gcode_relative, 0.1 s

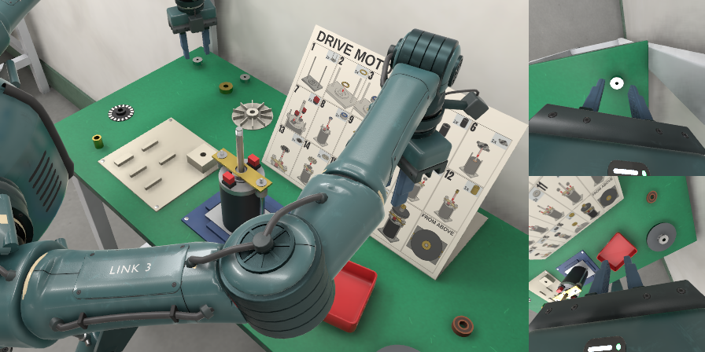R 559 -240 1046, -1 0 -100, 2 -100 0, 26. L 528 506 840, 1 -1 -100, 100 -6 1, 42. Base. Camera 186 -603 1587, 30 62 -73, 90 -43 0

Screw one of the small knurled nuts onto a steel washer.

T2 G91 G1 X-0.2 Y0.1 Z-5.3
